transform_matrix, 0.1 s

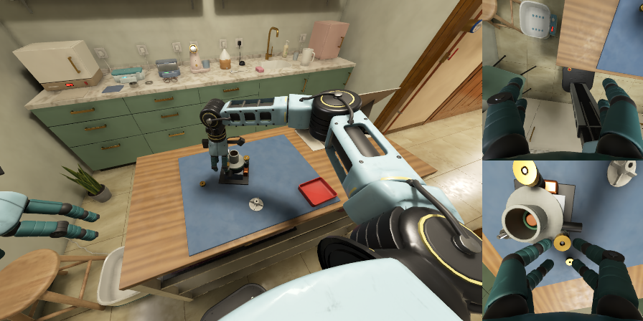R 533 -169 118, 1 0 -100, -90 44 -1, 29, tips 18 -23 131, 19 22 131, -19 22 131, -19 -22 131. L 352 213 296, 0 0 -100, 0 -100 0, 112, tips 19 66 131, 19 -66 131, -19 -66 131, -19 66 131. Base. Head -28 47. Camera 124 -38 586, 60 -33 -73, -47 -88 0
right matrix: -0.443 -0.896 0.006 0.533 -0.896 0.443 -0.004 -0.169 0.001 -0.008 -1.000 0.118; gripper: 0.029; thumb: 0.018 -0.023 0.131; index: 0.019 0.022 0.131; middle: -0.019 0.022 0.131; ring: -0.019 -0.022 0.131
left matrix: 1.000 0.001 -0.002 0.352 0.001 -1.000 -0.001 0.213 -0.002 0.001 -1.000 0.296; gripper: 0.112; thumb: 0.019 0.066 0.131; index: 0.019 -0.066 0.131; middle: -0.019 -0.066 0.131; ring: -0.019 0.066 0.131
base: 0.000 0.000 0.000
head: -0.494 0.812

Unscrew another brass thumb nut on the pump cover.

right matrix: -0.435 -0.900 0.010 0.533 -0.900 0.435 0.003 -0.168 -0.007 -0.007 -1.000 0.119; gripper: 0.019; thumb: 0.018 -0.018 0.131; index: 0.019 0.017 0.131; middle: -0.019 0.018 0.131; ring: -0.019 -0.017 0.131
left matrix: 1.000 0.001 -0.002 0.352 0.001 -1.000 0.000 0.213 -0.002 0.000 -1.000 0.296
head: -0.491 0.812
